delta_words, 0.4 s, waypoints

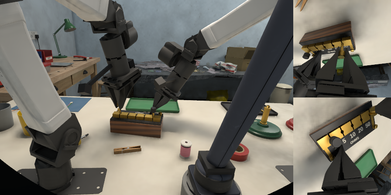R 22 234 510, -50 86 6, -79 -49 36, 0. L -82 204 489, 20 95 25, -77 0 64, 15. Camera 294, 1 34 94, 100 -2 0

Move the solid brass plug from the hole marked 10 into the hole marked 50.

R right 0 L right 2 away 4 tipaway 1 close 10
